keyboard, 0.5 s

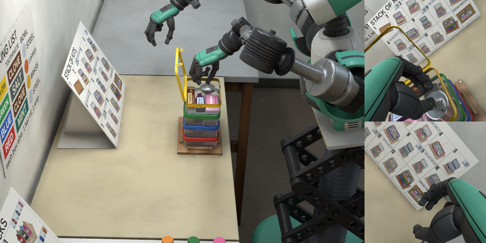R -67 875 1917, -8 100 -3, -94 -8 -34, 34, tips 15 22 124, 24 71 125, 7 71 125, -10 40 66, -21 39 60. L 81 891 1656, -7 100 2, 100 7 -4, 13, tips 15 -33 124, 24 -61 126, 6 -61 126, -10 -39 64, -21 -39 59. Base. Camera 1075, 1 54 84, 100 -1 0

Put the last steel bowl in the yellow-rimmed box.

R> x1 L> d4 r30 q1 l3 x6 thumb 0 -3 0 index 0 4 0 middle 0 3 -1 ring 0 -1 1
